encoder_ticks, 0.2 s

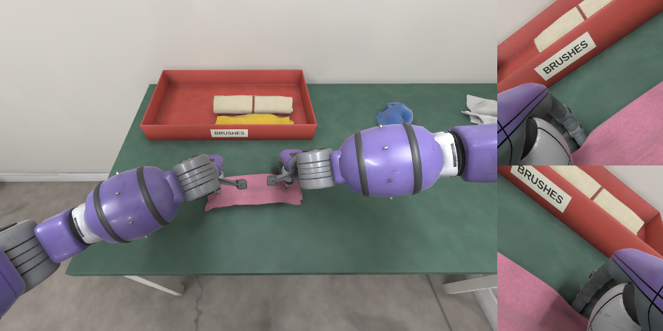R joints 96 39 -114 108 23 -60 96, 478 -105 19, 0 0 -100, 100 7 0, 29, tips 15 25 124, 21 69 125, 4 69 125, -12 69 122. L joints 54 34 -65 111 10 -80 70, 460 87 19, 0 0 -100, -100 -7 0, 28, tips 15 -25 124, 21 -69 125, 4 -68 125, -13 -69 122. Torso joints 469. Base. Head 0 54. Camera 141 0 548, 59 0 -81, 0 -100 0
3138,2488,747,3281,2311,1371,3135,29,15,25,124,21,69,125,4,69,125,-12,69,122,2667,2436,1314,3308,2161,1134,2844,28,15,-25,124,21,-69,125,4,-68,125,-13,-69,122,469,0,0,2048,2049,2663

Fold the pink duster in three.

3132,2486,747,3275,2307,1374,3136,29,15,24,124,21,69,125,4,69,125,-12,69,122,2664,2434,1313,3301,2157,1140,2844,28,15,-24,125,20,-69,126,4,-68,125,-13,-68,122,469,0,0,2048,2047,2663
